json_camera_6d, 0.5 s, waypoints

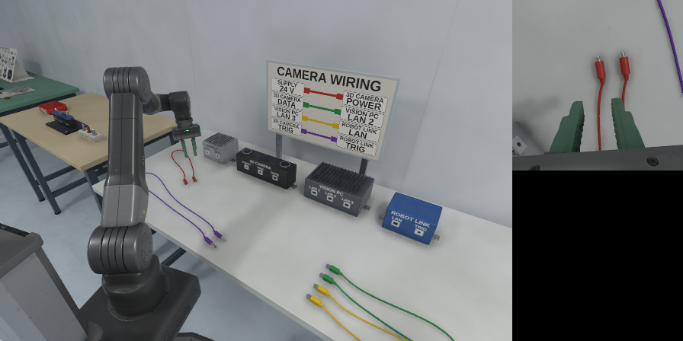R -281 -72 1249, 10 92 37, -93 21 -29, 28. Base. Camera 727, -2 -84 -54
{"arm": {"position": [-0.281, -0.072, 1.249], "rotation": [0.347, 0.316, -0.883, -0.933, 0.213, -0.290], "gripper": 0.028}, "base": [0.000, 0.000, 0.000]}

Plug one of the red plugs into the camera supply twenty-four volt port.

{"arm": {"position": [-0.272, 0.002, 1.257], "rotation": [0.416, 0.295, -0.860, -0.903, 0.250, -0.351], "gripper": 0.028}, "base": [0.000, 0.000, 0.000]}
